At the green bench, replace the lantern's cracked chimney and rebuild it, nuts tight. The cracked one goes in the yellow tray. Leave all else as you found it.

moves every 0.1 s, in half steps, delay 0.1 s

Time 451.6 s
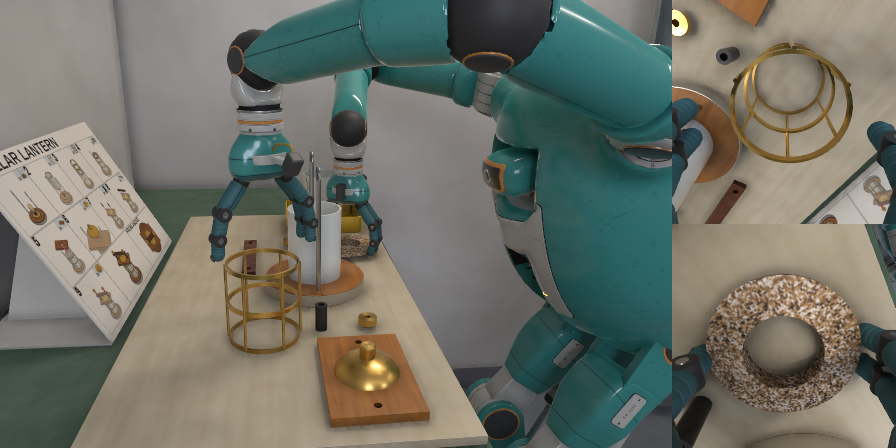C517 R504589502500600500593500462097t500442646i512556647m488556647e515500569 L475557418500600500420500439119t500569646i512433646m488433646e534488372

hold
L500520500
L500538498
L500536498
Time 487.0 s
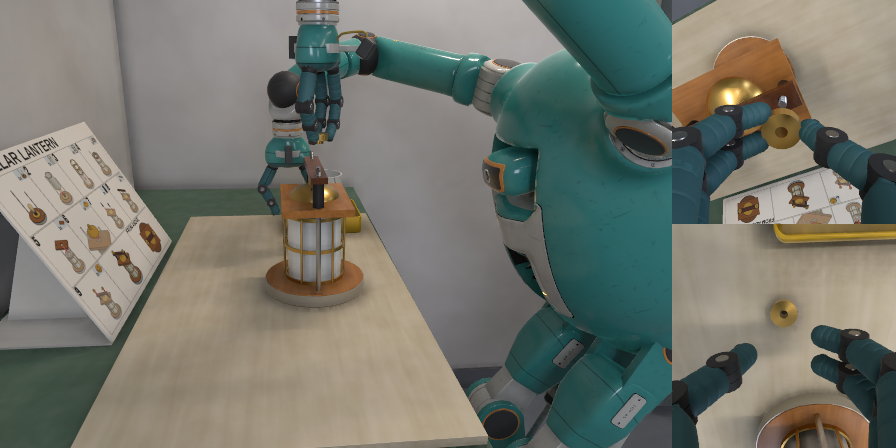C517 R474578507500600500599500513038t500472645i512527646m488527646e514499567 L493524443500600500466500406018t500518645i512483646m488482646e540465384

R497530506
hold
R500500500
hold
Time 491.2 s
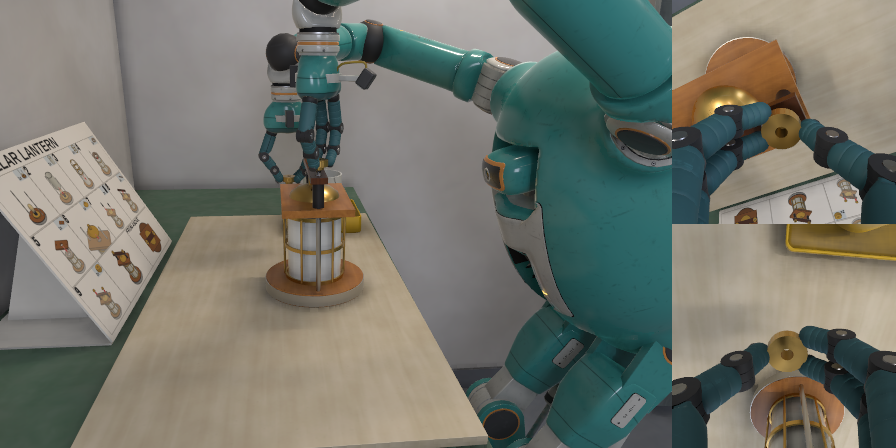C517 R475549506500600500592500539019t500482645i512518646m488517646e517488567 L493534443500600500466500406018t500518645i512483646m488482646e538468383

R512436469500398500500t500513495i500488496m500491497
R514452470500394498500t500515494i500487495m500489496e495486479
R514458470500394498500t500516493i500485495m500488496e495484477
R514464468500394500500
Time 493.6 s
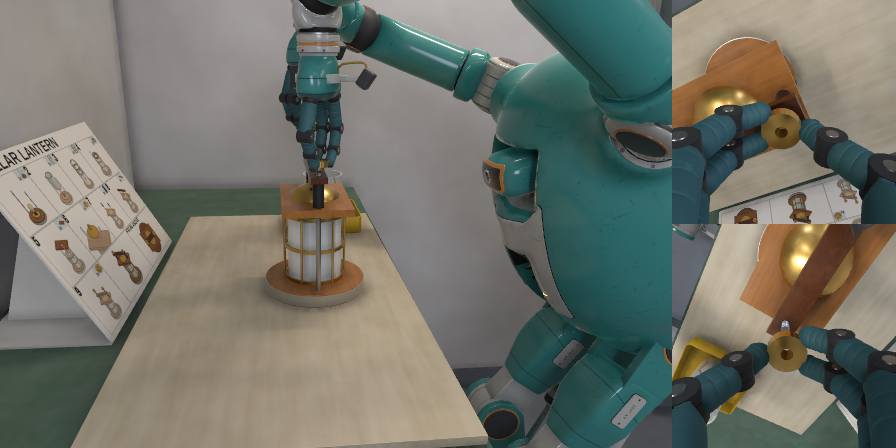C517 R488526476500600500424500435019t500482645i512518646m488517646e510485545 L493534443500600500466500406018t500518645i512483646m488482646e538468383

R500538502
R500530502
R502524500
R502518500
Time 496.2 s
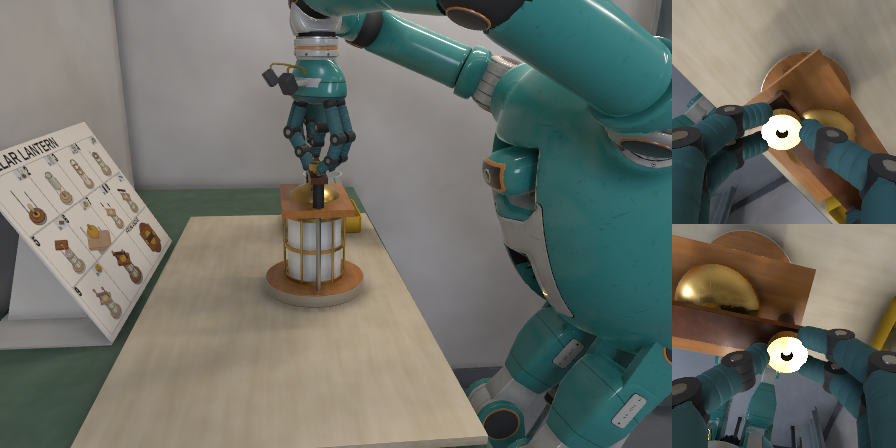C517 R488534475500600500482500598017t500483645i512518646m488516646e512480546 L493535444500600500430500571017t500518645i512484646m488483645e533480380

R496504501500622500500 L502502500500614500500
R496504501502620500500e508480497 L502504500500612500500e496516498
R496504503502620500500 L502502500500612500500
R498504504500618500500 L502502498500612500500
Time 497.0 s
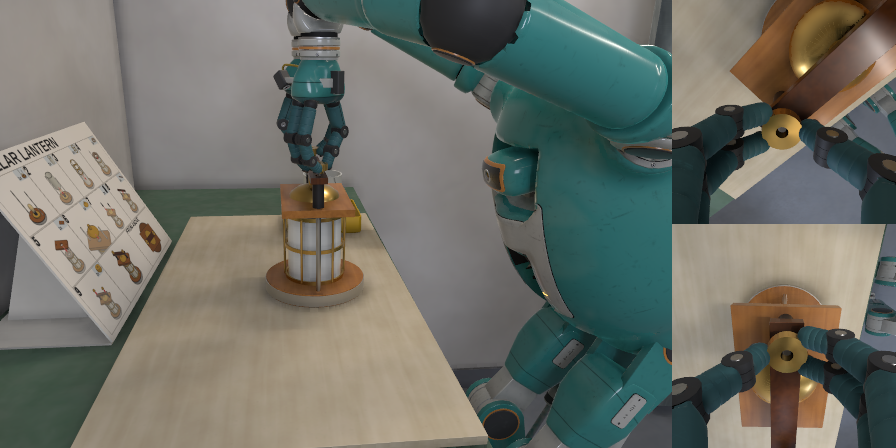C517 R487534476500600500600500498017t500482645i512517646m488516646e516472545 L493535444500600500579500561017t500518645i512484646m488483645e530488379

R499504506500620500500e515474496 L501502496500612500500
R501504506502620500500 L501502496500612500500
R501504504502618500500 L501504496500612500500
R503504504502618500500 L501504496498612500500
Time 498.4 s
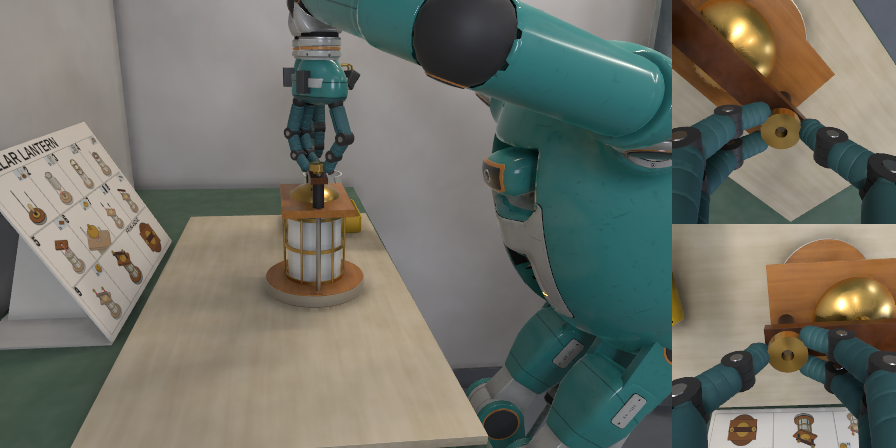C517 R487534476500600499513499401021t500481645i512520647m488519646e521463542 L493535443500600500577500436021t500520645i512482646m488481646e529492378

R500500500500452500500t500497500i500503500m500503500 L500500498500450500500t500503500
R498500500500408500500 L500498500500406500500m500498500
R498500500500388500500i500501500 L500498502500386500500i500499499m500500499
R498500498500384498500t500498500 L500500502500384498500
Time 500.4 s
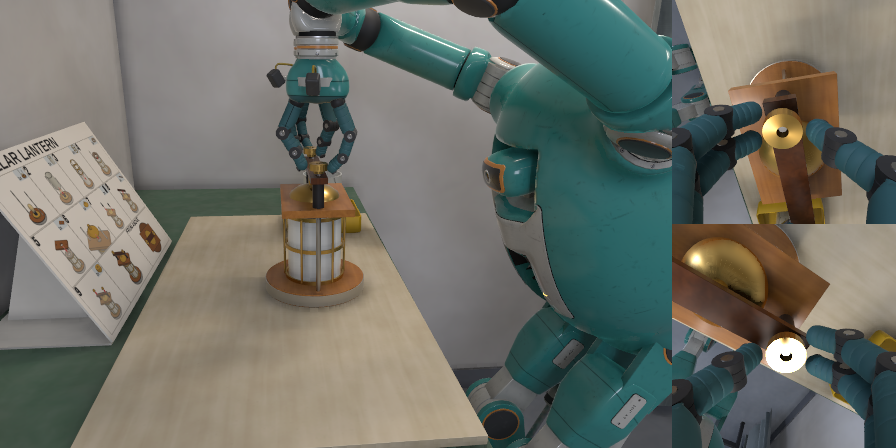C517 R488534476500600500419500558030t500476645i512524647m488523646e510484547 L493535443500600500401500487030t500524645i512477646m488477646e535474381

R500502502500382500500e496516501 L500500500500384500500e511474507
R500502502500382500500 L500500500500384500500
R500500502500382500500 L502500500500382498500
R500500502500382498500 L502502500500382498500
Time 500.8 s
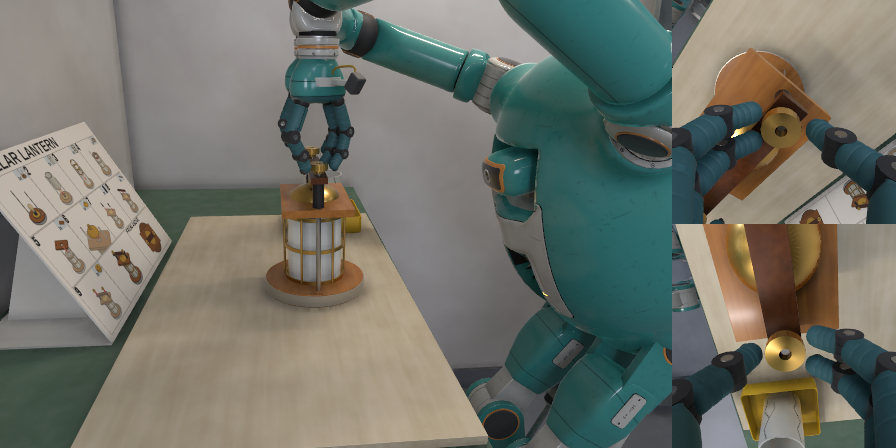C517 R488534476500600500403500475030t500476645i512524647m488523646e509488547 L493535443500600500446500416030t500524645i512477646m488477646e537469382

R498498500500384498500e496512499 L502500500500382500500e514470514
R500500502500390500500 L502500500500390500500
R500500500500432500500 L502500500500432500500
R500500500500476500500
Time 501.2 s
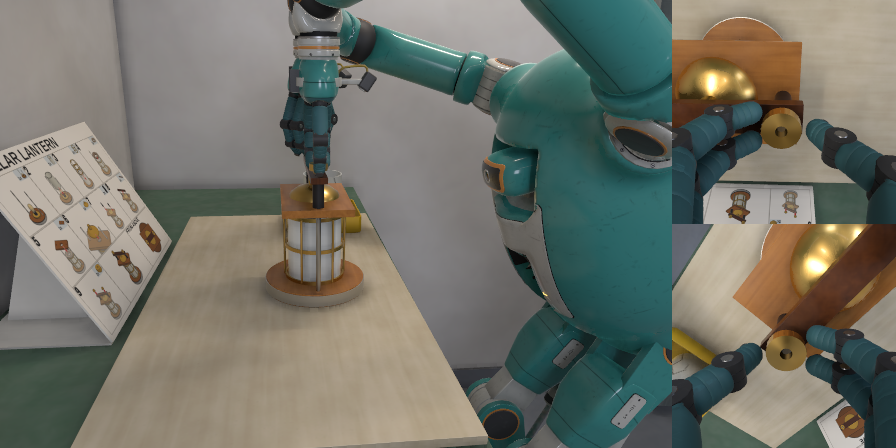C517 R488534477500600500453500412030t500476645i512524647m488523646e508491547 L493535443500600500527500404030t500524645i512477646m488477646e540464385

L500500500500496500500
hold
R500502500500500500500
Rt500503500i500496500m500496500 Lt500496500i500504500m500503500
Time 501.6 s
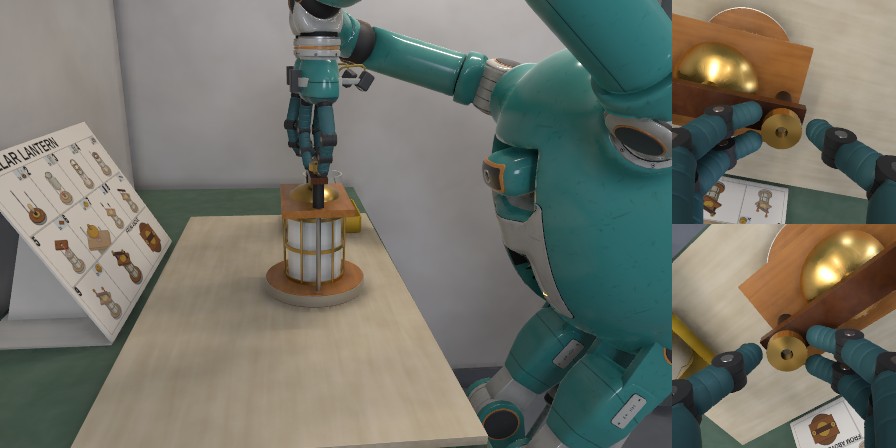C517 R488534477500600500455500411030t500476645i512524647m488523646e508491547 L493535443500600500529500404030t500524645i512477646m488477646e540464385

Rt500504500i500495500 Lm500504500
R498500498t500504500i500495500m500496500 L498500500t500496500i500504500m500504500
Rt500504500i500495500m500496500 Lt500496500i500504500m500504500
Rt500499500i500495500m500496500 Lt500501500i500504500m500504500
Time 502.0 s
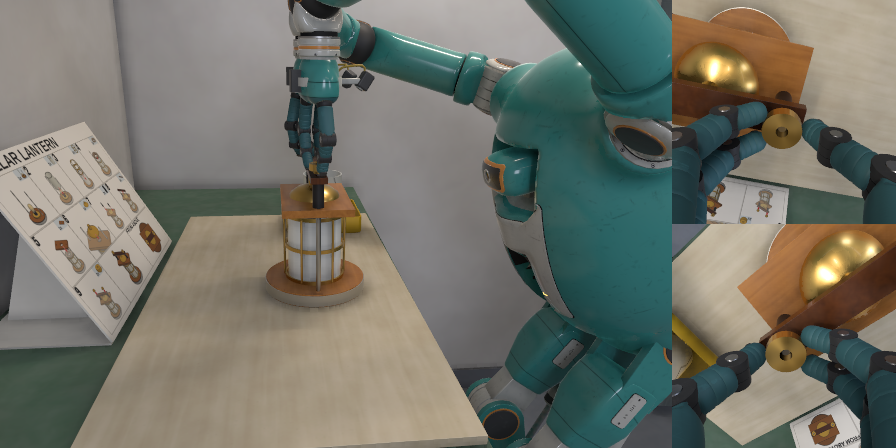C517 R488534476500600500455500411022t500479645i512519647m488518646e508491547 L493535443500600500529500404022t500520645i512481646m488481646e540464385

Rt500501500i500499500m500501500 Lt500501500i500504500m500504500
R500500500500508500500t500510497i500492497m500494498 L500500500500508500500t500494498i500503499m500503499
R500500500500548500500t500521492i500485494m500487495 L500500500500550500500t500483494i500510496m500510496
R500500500500592500500t500526487i500480491m500481492e504486501 L498500498500592500500t500475489i500517493m500517493
R500500498500614500500 L498500500500612500500t500475488i500519492m500519492
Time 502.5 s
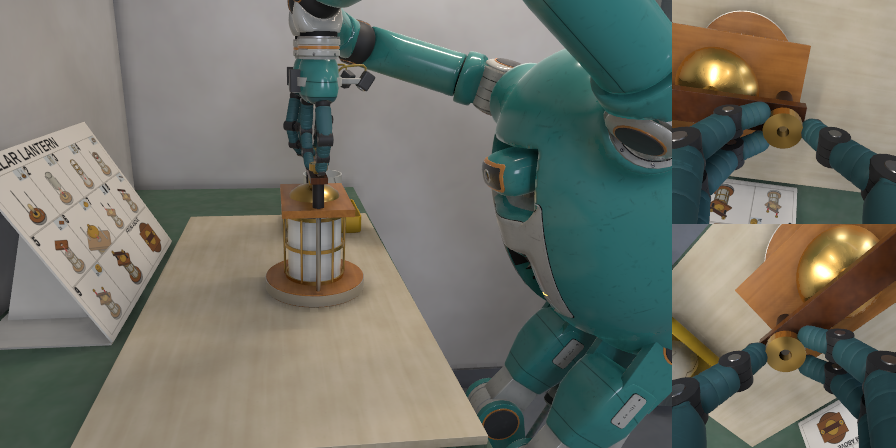C517 R488534476500600500435500424018t500481645i512518646m488516646e509490547 L493535443500600500504500400019t500519645i512483646m488483646e538467384

R500498498500618500500t500525488i500479492m500482493 L498500500500618500500t500475488i500520492m500519492
R500498498500618502500e504482501 L498500502500618500500
R498498498500616502500 L498498500500616502500m500519492
R498498498500618500500e508480501 L498500500500618502500
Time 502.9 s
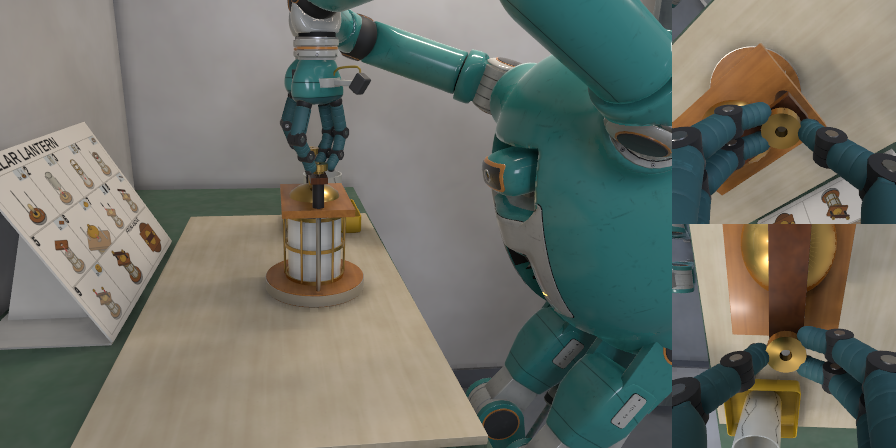C517 R488534476500600500400500501017t500482645i512517646m488516646e510487547 L493535443500600500427500432017t500518645i512483646m488483646e536472381

R498500498500618500500 L500500500500618500500e493520493
R498500498500618502500 L500498500500616500500
R496500499500618502500 L500500500500616500500
R496500499500618500500 L500500500500618500500
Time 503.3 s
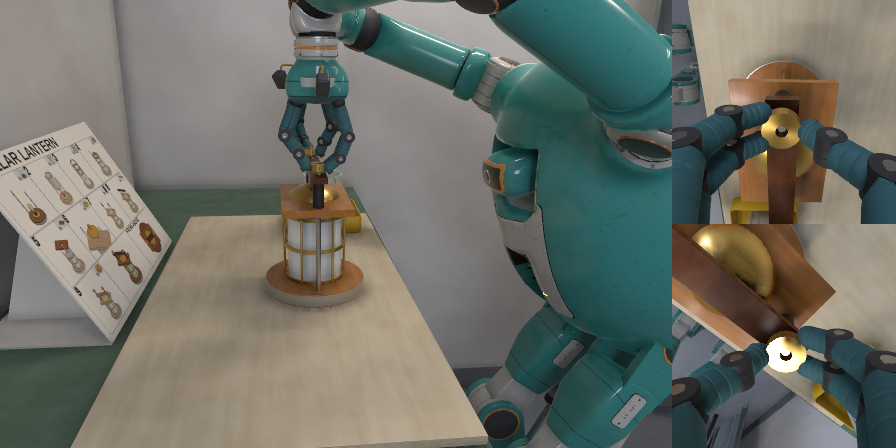C517 R488535476500600500446500584017t500482645i512517647m488516646e511483547 L492535444500600500403500524017t500518645i512483646m488483646e534477380

R496500499500616500500e508478497 L500498500500616500500e495516495
R496500501500618500500 L500500500500618500500
R496500501500618502500 L500500500500618502500
R496500501500616500500 L500500498500616500500
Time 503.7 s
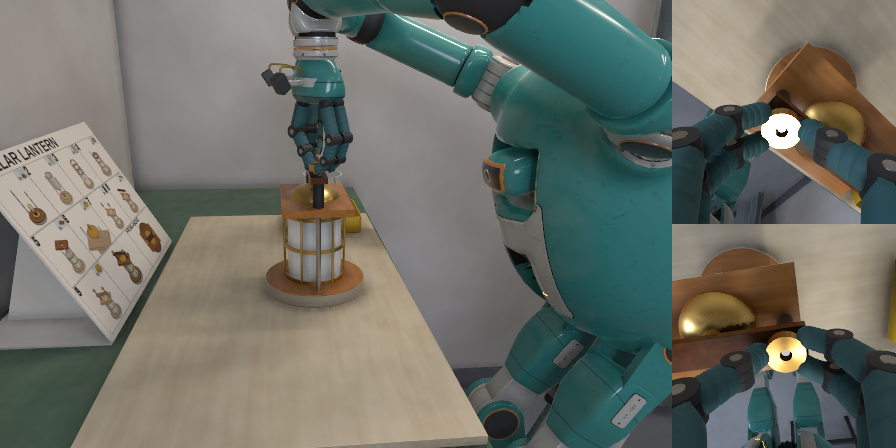C517 R488535475500600500529500596017t500482645i512517647m488516646e513479546 L493535444500600500456500590017t500518645i512483646m488483646e532481380

R496500501500618500500e510478497 L500500498500618500500e495514495
R496500503502620500500 L500500498500618500500
R498500504502618500500 L500500498500616500500
R498500504500618500500 L501500496500618500500
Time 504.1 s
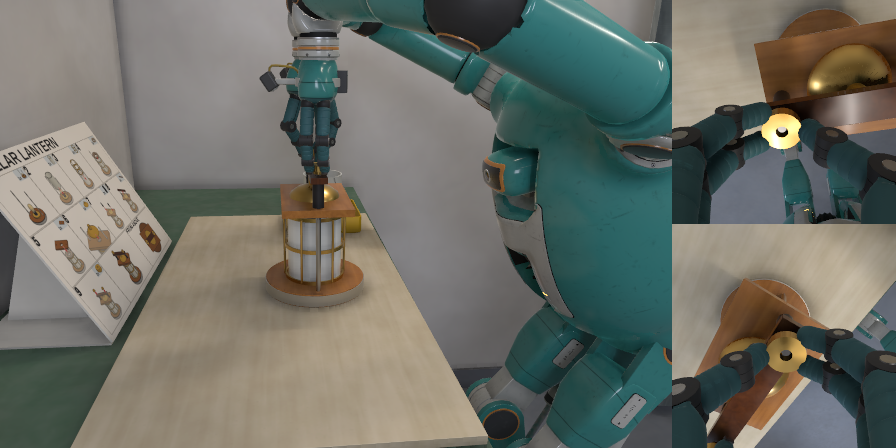C517 R487535475500600500592500538017t500482645i512517647m488516646e515474545 L493535444500600500541500591017t500518645i512483646m488484646e531485379

R497500506500616502500e514474498 L501500496500616500500e497514496
R499500504502618502500 L501500496500616500500
R499500504502618500500 L499498496500618500500
R499500504500618500500 L499500496500618500500
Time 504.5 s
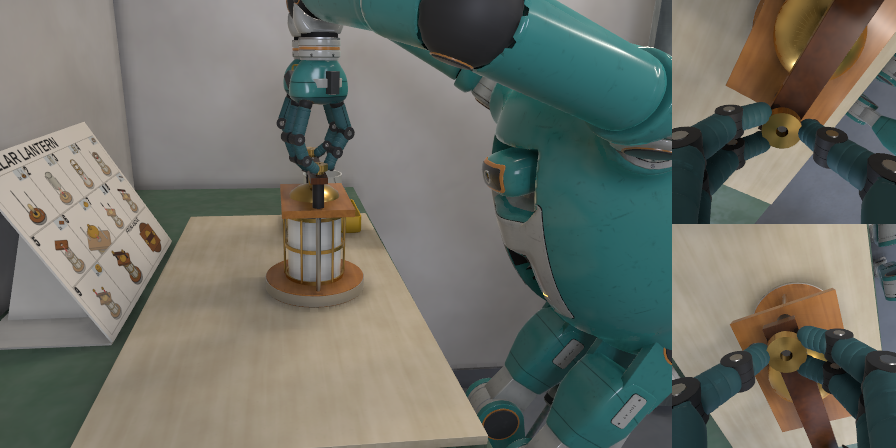C517 R487534476500600500593500464017t500482645i512517647m488516646e517469544 L493535444500600500592500538017t500518645i512483646m488484646e530489379

R501500504500618500500e515474494 L499500496500618500500e498512498
R501500504502618500500 L499500496500616500500
R501500504502610500500 L499500496500608500500
R502500502502570500500i500478490 L499500496500570500500
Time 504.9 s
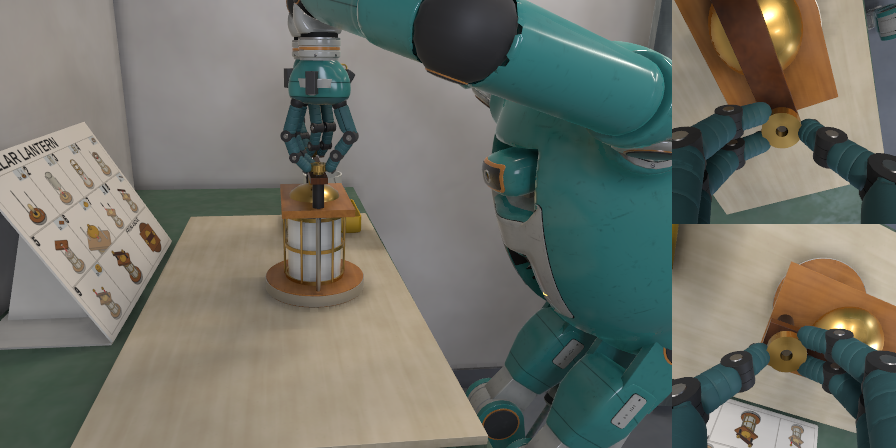C517 R487535476500600500524500403017t500482645i512517647m488516646e520464543 L493535443500600500584500446017t500518645i512483646m488484646e529492378

R502500502500526500500
hold
hold
Rt500519492i500483493m500486495 L498498498t500481492i500516494m500514495
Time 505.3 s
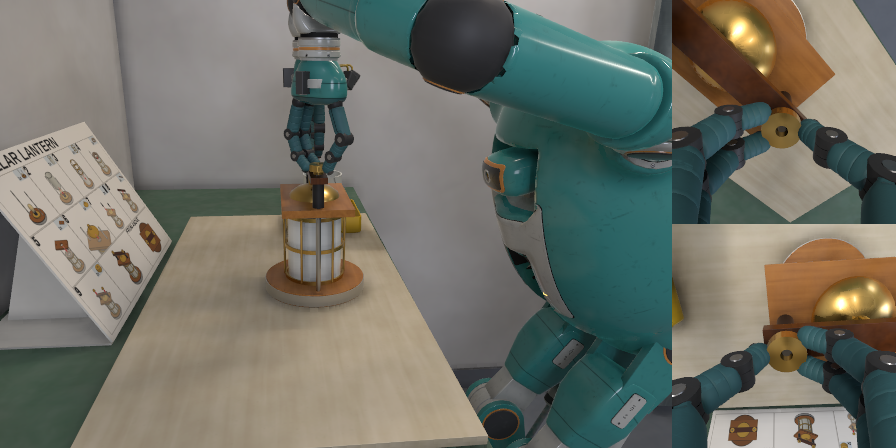C517 R487535476500600499512499401017t500482645i512517647m488516646e521464543 L493535443500600501577500436017t500518645i512483646m488484646e529493378

R500498502t500507498i500494498m500495499 L498496498t500493498i500505499m500505499
R500496502t500499500i500501500m500501500 Lt500501500i500499500m500499500
R502496502502490500500t500498500i500502500m500502500 L498496498500492500500t500502500i500498500m500498500
R500498502502450500500t500497500i500502500m500503500 L500496498500452500500t500503499i500497499m500497499
R500498500500406498500t500496499i500503499m500503499 L502498500500406500500t500503499i500497499m500497499e506478501
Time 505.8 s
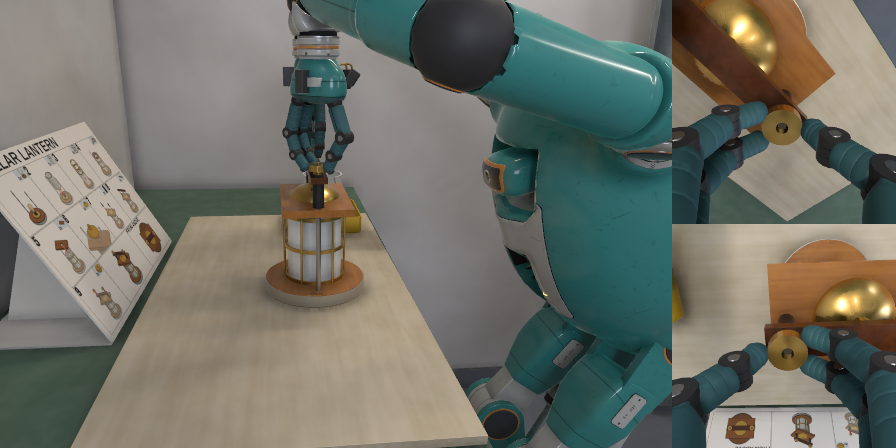C517 R487534476500600500536500407024t500479645i512521647m488520647e520464543 L493535443500600501590500457024t500521645i512479647m488481646e529492378

R498500500500388498500 L502500502498386500500m500497500
R498500500500384500500t500499500i500502500 L500500502500384500500t500501500i500499500
R498502498500382500500e489520505 L500502502500384500500t500501501i500499501m500498501
R500500498500382500500 L500500502500382500500t500501501
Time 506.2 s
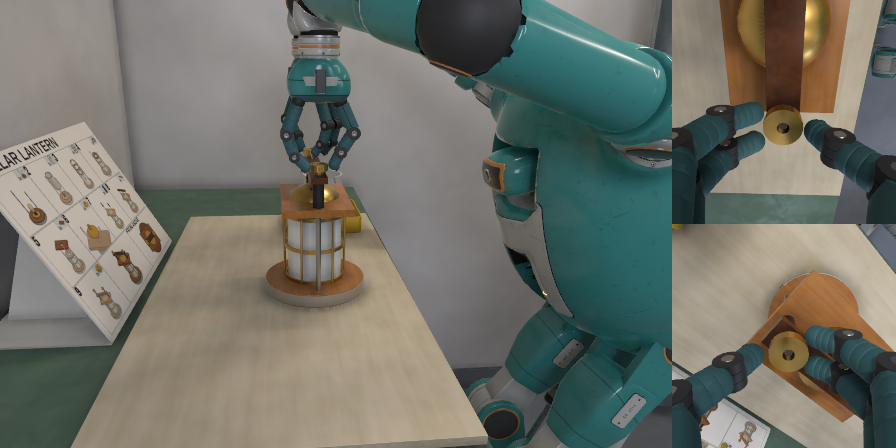C517 R487534476500600500595500468028t500477645i512523647m488522646e517469545 L493535443500600500591500542028t500523645i512477647m488478646e530488378

R500500498500384498500 L500498502500382500500i500499500m500498500e506482503
R500500498500384498500m500501500 L498498502500384500500t500501500
R500500498500384500500t500499501 L498500502500384500500m500499500
R502500498498382500500m500501501e491516505 L498500500500382500500e510478501
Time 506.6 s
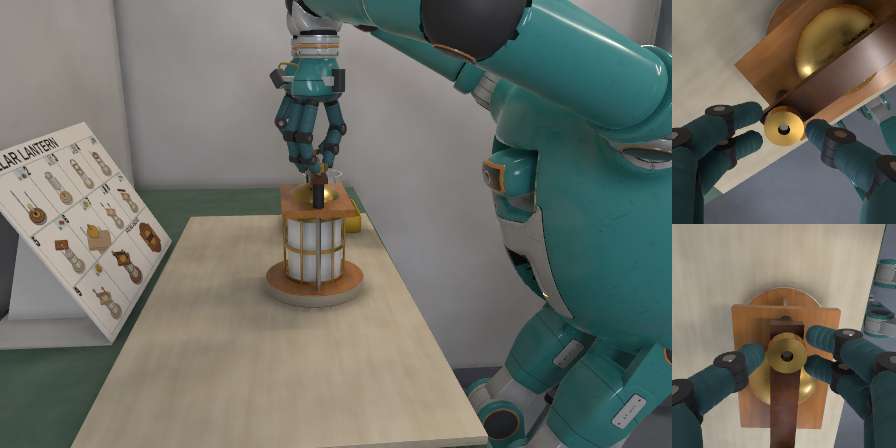C517 R487534476500600500586500551029t500477645i512523647m488522646e514475545 L493535444500600500527500596030t500524645i512477646m488477646e531485379

R502500498498382498500t500498501 L500500500500382500500
R502498498500382500500t500499500 L500498502500382500500
R500502500500384500500 L500502500500384500500
R500500500500382500500e494516501 L498500500500382500500e510476503
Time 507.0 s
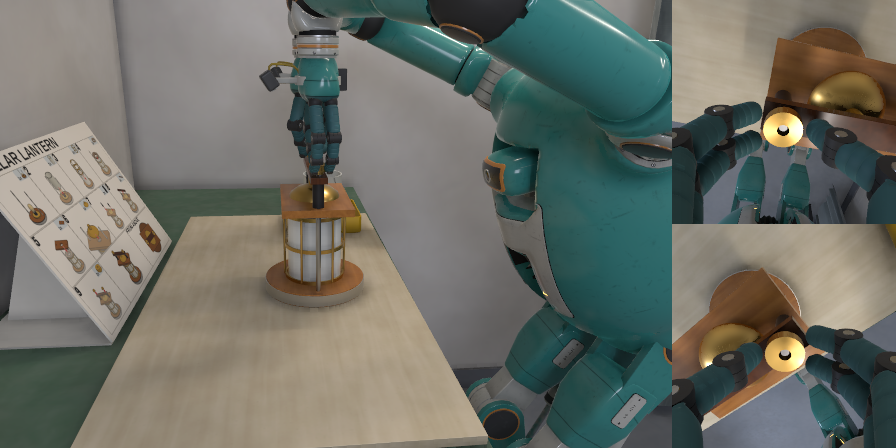C517 R487534476500600500526500597030t500476646i512523647m488523647e512479546 L493534444500600500452500588030t500525645i512477646m488477646e532481380

R502500500500382500500m500501500 L498500500500382500500
R502498500500382500500 L500498500500382500500
R500500500500384498500 L500498498500384500500
R500502500500384498500e494514499 L500500498500384500500
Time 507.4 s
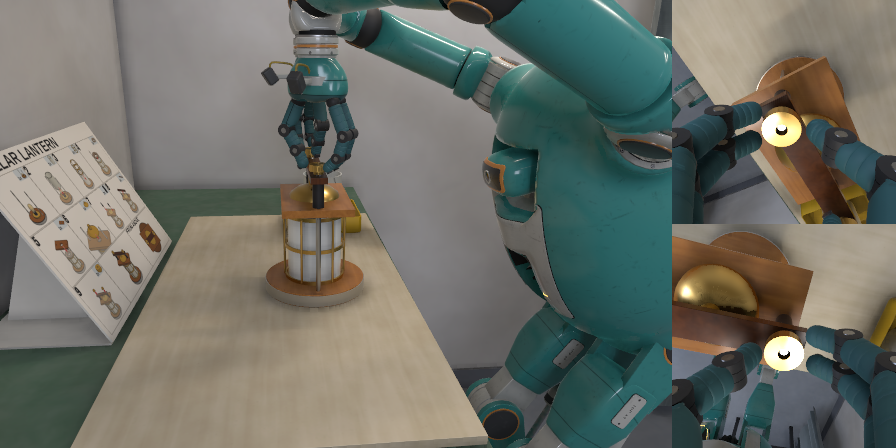C517 R488534476500600500442500582031t500476646i512523647m488524647e511483546 L492534443500600500402500519030t500525645i512477646m488477646e534476380

R500500500500382500500 L500500498500384500500
R502498500498382500500 L500500500500382500500
R502502502500382498500 L502502500500382498500e511476507
R500500502500382500500 L500500500500382500500
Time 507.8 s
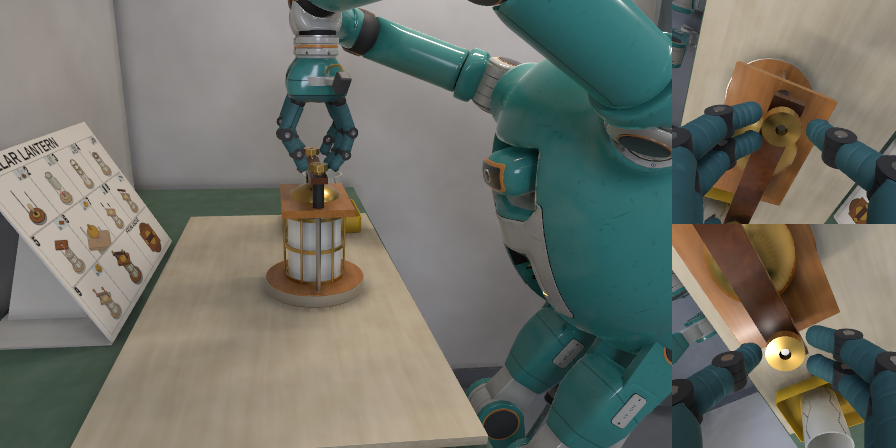C517 R488534476500600500400500507031t500476646i512523647m488524647e510487547 L493535443500600500423500437030t500525645i512477646m488477646e536472382

R500498502500384500500e496510499 L500498498500384500500
R500500502500384500500 L502500498500384498500
R498500500500382500500 L502500500500382500500
R498502500500390498500 L502500502500390500500e515472512
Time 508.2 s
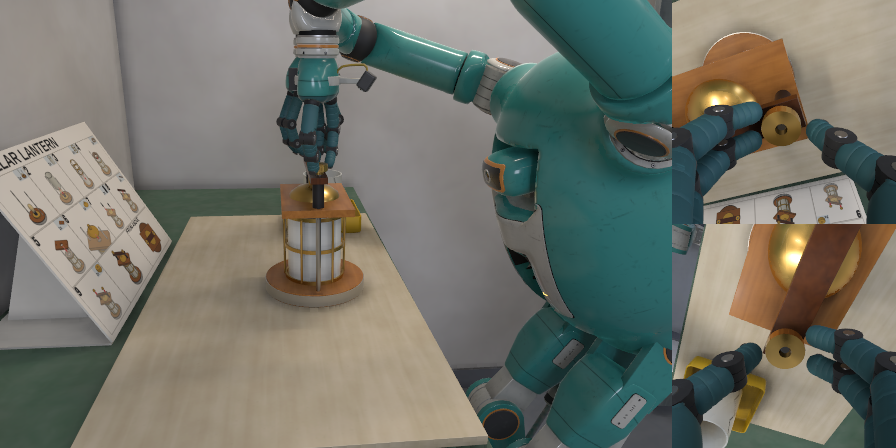C517 R488534476500600500438500422031t500476646i512523647m488524647e509490547 L493535443500600500509500400030t500525645i512477646m488477646e538467384

R500500500500430498500 L502500502500432500500
L500500500500476500500
hold
R500500500500500502500
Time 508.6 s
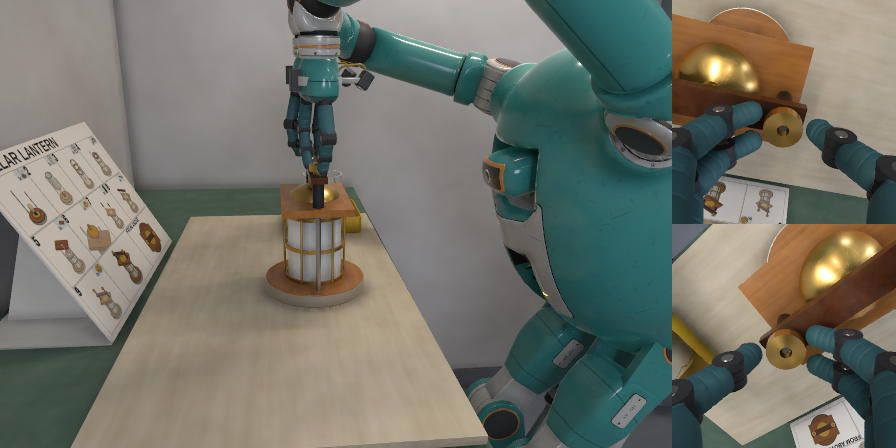C517 R488534476501600500455500411031t500476646i512523647m488524647e508491547 L493535443500600500529500404030t500525645i512477646m488477646e540464385

hold
R500500500500500500500
Rt500505500i500495500m500495500 Lt500496500i500504500m500504500
R500502500i500494500m500494500 L500502500
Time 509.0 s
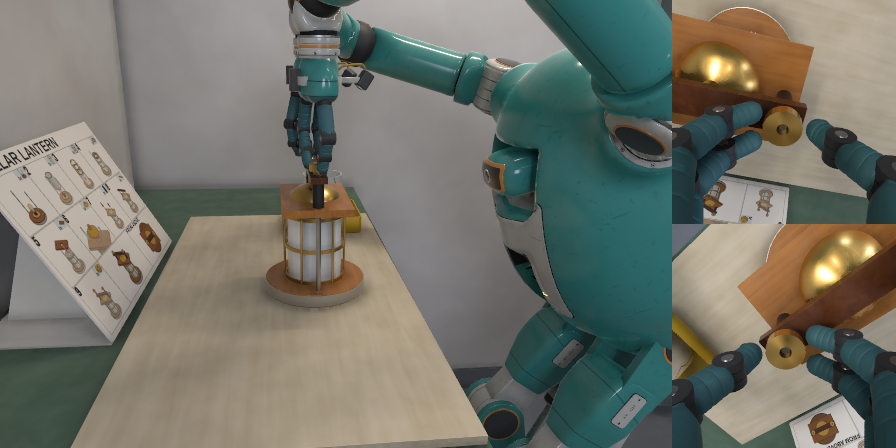C517 R488534476500600500455500411027t500478646i512521647m488522647e508491547 L493535443500600500529500404027t500523645i512478646m488478646e540464385

R500504502t500505500i500494500 Lt500496500i500504500m500505500
Rt500501500i500494500m500494500 L502502500t500496500i500505500m500505500
R500502500t500505499i500496499m500497499 Lt500501500m500505500
Rt500514495i500489496m500491497 Lt500500501i500502500m500501500
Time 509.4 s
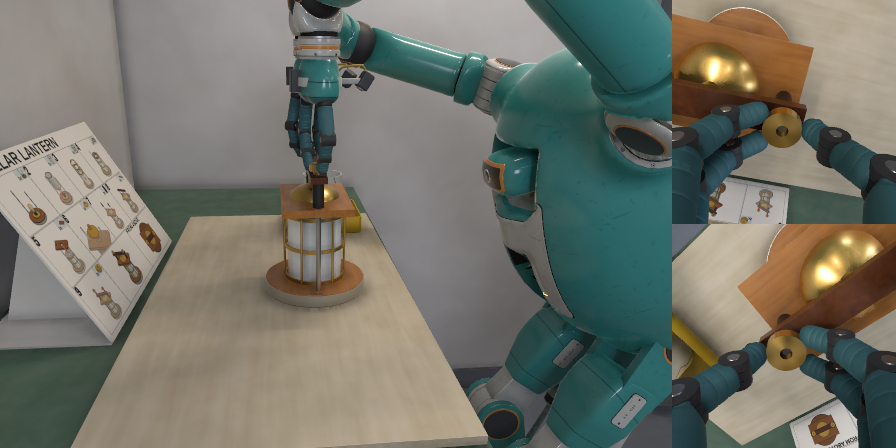C517 R488534476500600500455500411021t500480646i512518647m488518647e508492547 L493535443500600500529500404022t500521646i512482647m488482647e540464385

R500502500500508500500t500522490i500483493m500485494 L500502500500508500500t500490497i500506498m500507498
R500502500500548500500t500519491i500485493m500487494 L498502498500548500500t500479492i500513495m500514495
R500500500500592500500t500519492i500484494m500486495e504482499 L498500498500592500500t500473487i500519492m500519492
R500500498500614500500 L498500500500614500500t500475487m500520491
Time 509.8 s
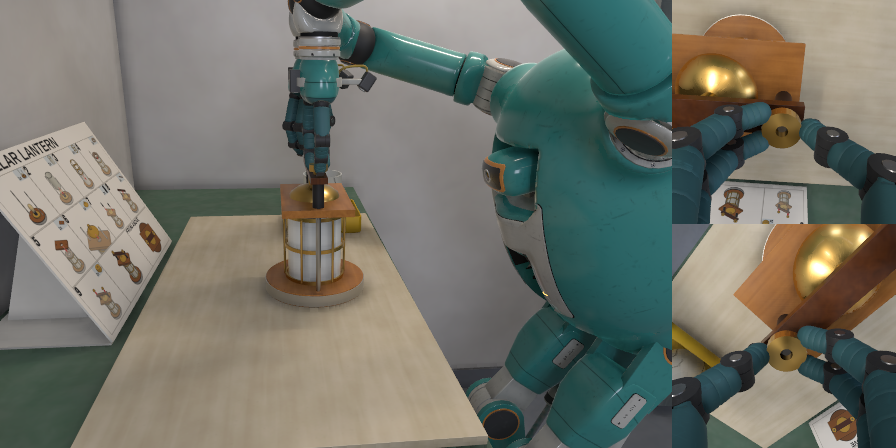C517 R488535476500600500427500431018t500482645i512517646m488516646e509490547 L493535443500600500494500400018t500518645i512483646m488483646e539467383

R500500498500618500500 L498500502500618500500t500475488i500520492m500521491
R498500498500616500500t500521490i500483493m500485494 L498500502500616500500
R498500498500618500500t500524489i500481492m500483493e506480499 L498500502500618500500t500475488i500519492e493516495
R498500498500620502500t500526487i500479491m500481492 L498500502500618500500
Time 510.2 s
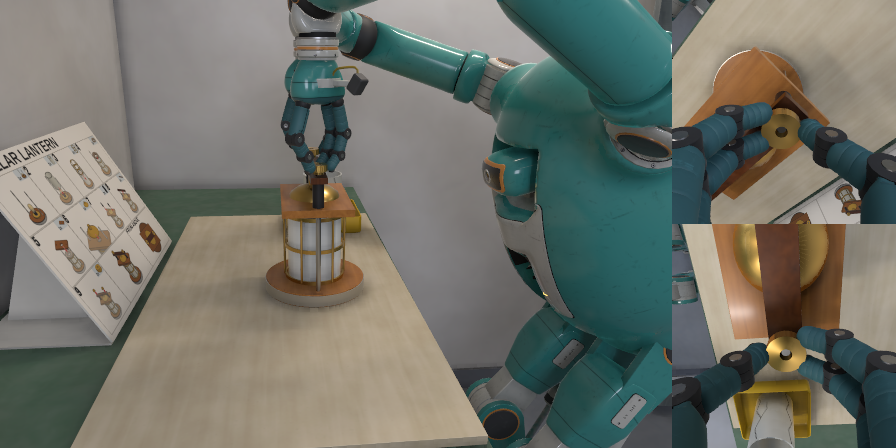C517 R488535476501600500401501512018t500482645i512517646m488516646e510487547 L493535443500600500419500441017t500518645i512484646m488483646e536472382

R498500500500618502500 L500500502500616502500
R496500499500618500500 L500500502500618502500
R496500499500618500500e507478495 L500500502500618500500
R496500499500618500500 L500500500500618500500
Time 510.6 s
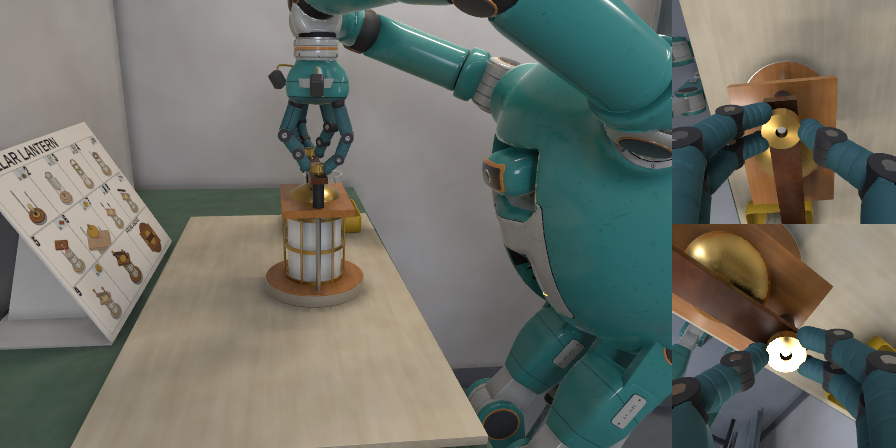C517 R488535476500600500455500589018t500482645i512517646m488516646e511483547 L492535443500600500406500534017t500518645i512484646m488483646e534477380

R496500501500618502500 L502500500500618500500
R496500501502616502500 L502500500500616500500
R496500501502618500500e508478497 L502500500500616500500e496514498
R496500501500618500500 L502500500500618500500
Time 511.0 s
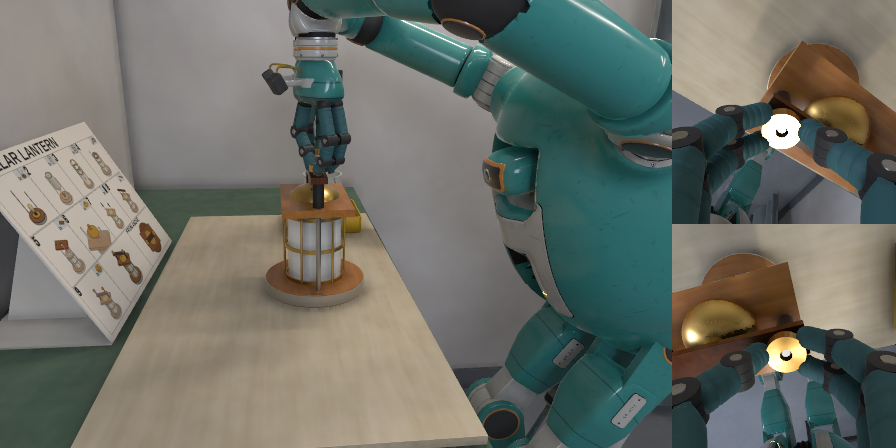C517 R488535475500600500530500596017t500482645i512517646m488516646e512479546 L493535444500600500456500590017t500518645i512484646m488483646e532481380

R498500504500618502500 L502500498500618500500
R498500504502618500500 L502500498500618500500
R498500504502618500500e511476495 L502500496500616500500
R498500504500618500500 L502500496500616500500
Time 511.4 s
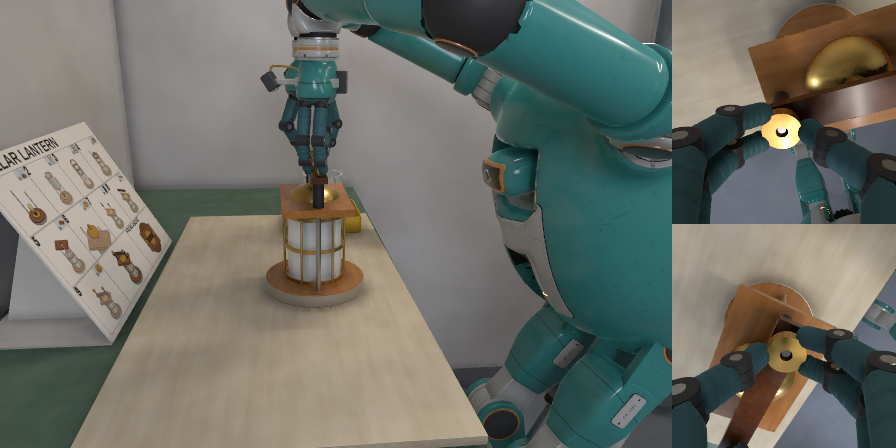C517 R487535476500600500592500539017t500482645i512517646m488517646e514475545 L493535444500600500541500591017t500518645i512484646m488483646e531485379

R499500504500618502500 L501500496500618500500e497512496
R499500504502618500500 L501500496500618500500
R499500504502618500500e513476494 L501500494500618500500
R499500504500616500500 L501500494500616500500
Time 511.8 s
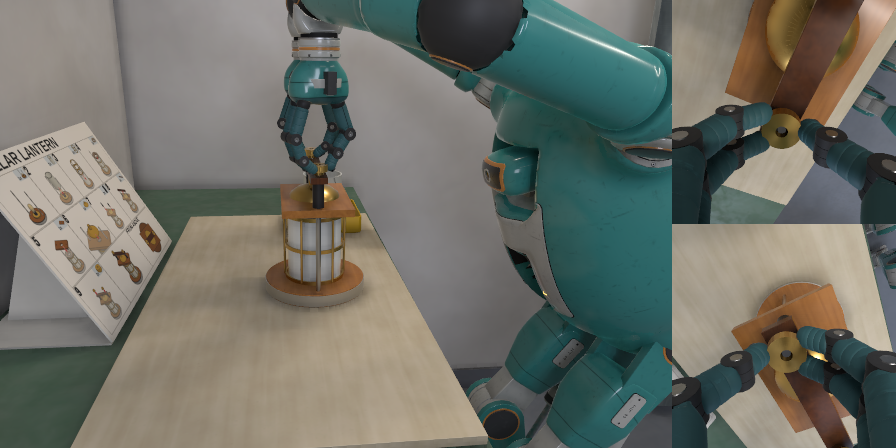C517 R487535476500600500589500454017t500482645i512517646m488517646e517470545 L493535444500600500596500527017t500518645i512484646m488483646e530489378

R501500504500618500500 L499500494500618500500
R501502504502618500500e515472490 L499500494500616500500e498512498
R502502502502612500500 L499500496500610500500
R502500502502568500500 L499500496500568500500
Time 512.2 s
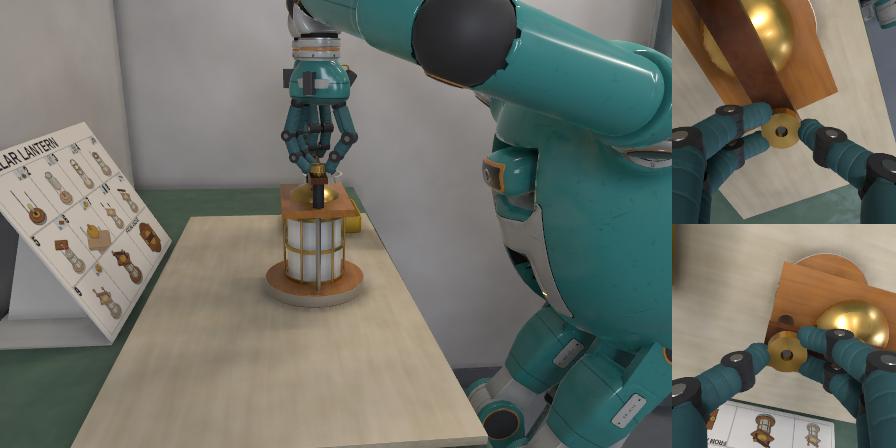C517 R487535476500600500517500401017t500482645i512517646m488517646e520465543 L493535444500600501580500440017t500518645i512484646m488483646e529492378

R500500502500526500500 L499500496498526500500
hold
hold
Rt500519492i500483494m500485495 L499498496500498500500t500481492i500514495m500516494
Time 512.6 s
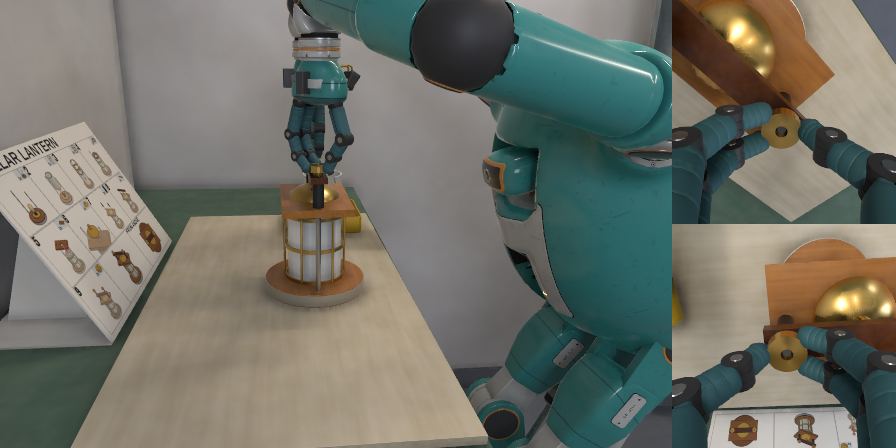C517 R487535476500600499512499401017t500482645i512517646m488517646e520464543 L493535443500600500577500436017t500518645i512484646m488483646e529493378

R500498502t500507498i500494499m500495499 Lt500493498i500505499m500506499
Rt500499500i500501500m500501500 L499496496t500501500i500499500m500499500
R500498502502490500500t500498500i500502500m500502500 L498496498498490500500t500502500i500498500m500498500
R500498500502450500500t500497499i500502499m500503499 L498498498498450500500t500503499i500497499m500497499
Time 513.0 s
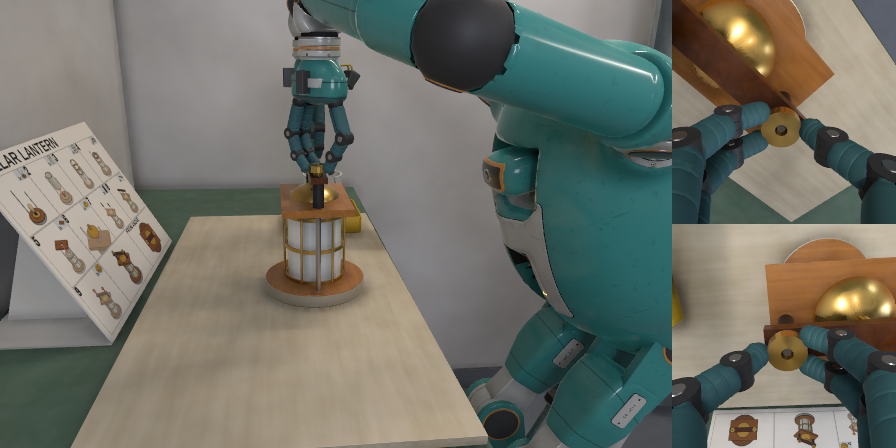C517 R487534476500600500515500401022t500481645i512520647m488519647e520464543 L493535443500600500578500438022t500520646i512481647m488481647e529492378

R500498500500408498500t500496499i500502499m500503499 L500498500500406500500t500503499i500497499m500497499
R498500500500388498500t500497500i500502499 L500498500500386500500t500503500m500497500e506478501
R498500500500382500500 L500500502500384500500
R500500498498382500500i500501500e491518507 L500500502500384500500i500499500
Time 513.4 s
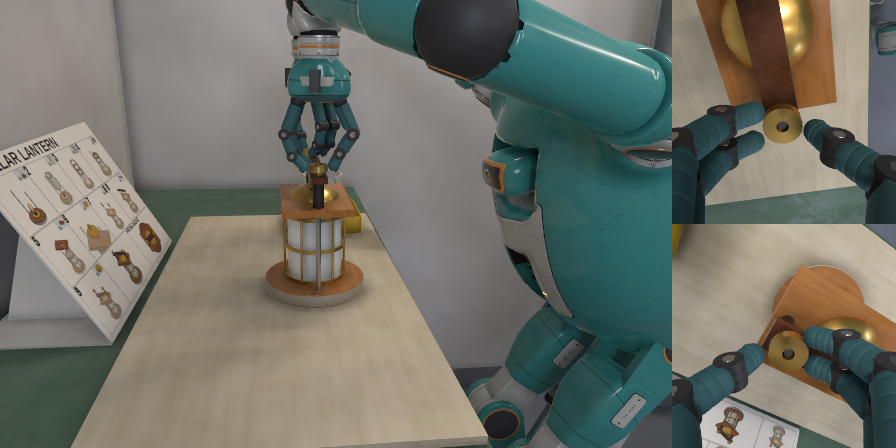C517 R487534476500600500586500448028t500477645i512522646m488522646e517469545 L493535443500600500598500521028t500523645i512478646m488478646e530489378

R500500498498384500500m500501500 L500500502500382500500i500499500m500499500
R500500498500384500500 L500500502500382500500t500501500m500499500
R500500498500382500500t500499500i500501500 L500500502500382500500e508478501
R500500498500382500500 L500500500500384500500
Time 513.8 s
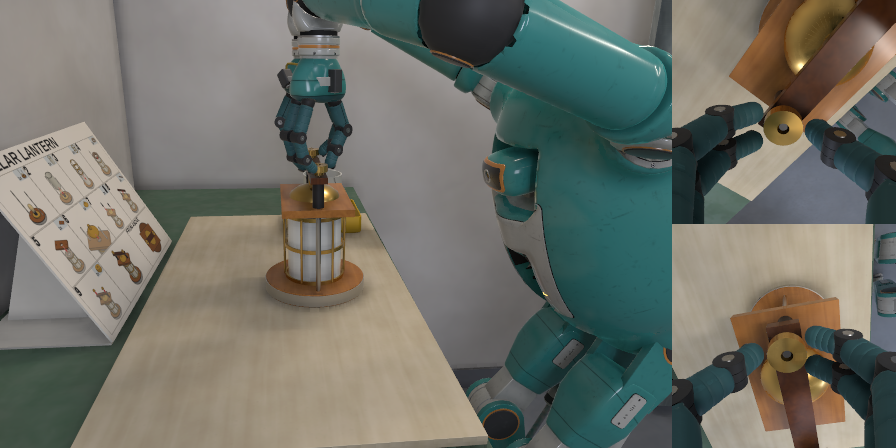C517 R487534476500600500598500522029t500477645i512523646m488523646e515474546 L493535444500600500556500583029t500524645i512477646m488477646e531486379

R500500498500384500500t500499501m500501501 L498498500500384500500i500499500
R500502498500384498500 L498502500500384500500
R500498498500384500500 L498500500500384500500e508480503
R502500498500382500500e494514499 L500500500500382500500
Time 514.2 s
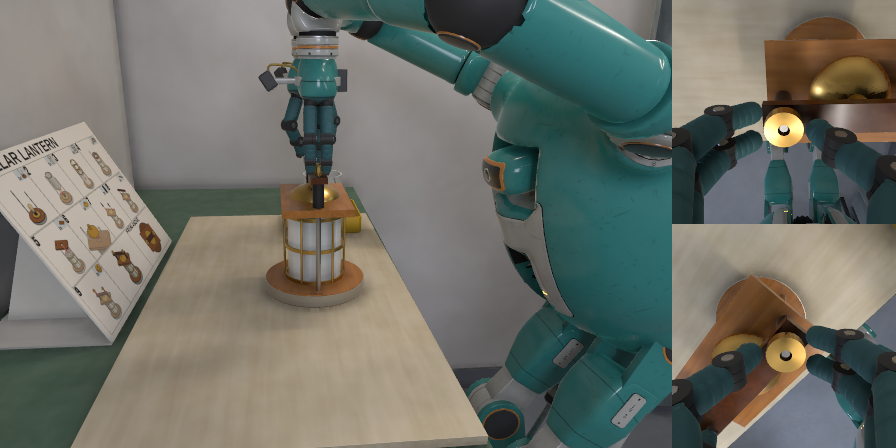C517 R487534476500600500546500589031t500476646i512523646m488524647e513479546 L493535443500600500473500596030t500524645i512477646m488477646e532482379

R502500500500382500500 L500500500500382500500
R502496500500384500500 L500496500500384500500
R502502500500382498500 L498502500500382500500
R500500500500382498500e494516501 L498500500500382500500e509476505
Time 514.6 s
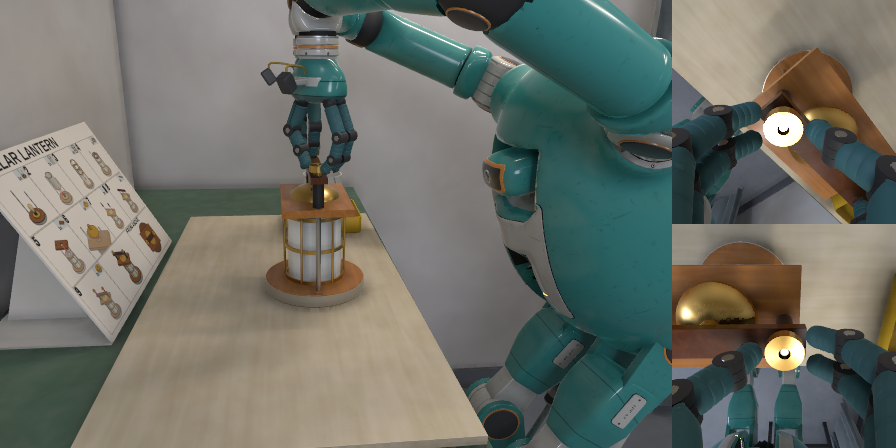C517 R488534476500600500461500592031t500476646i512523646m488524647e511483546 L493535443500600500409500540030t500524645i512477646m488477646e534478380

R500500502500384500500 L500500498500382500500
R502500502500384500500 L502498498500384500500
R502502500500382498500 L500502498500382498500
R500500500500382498500e496514501 L500500500500382498500e511476507
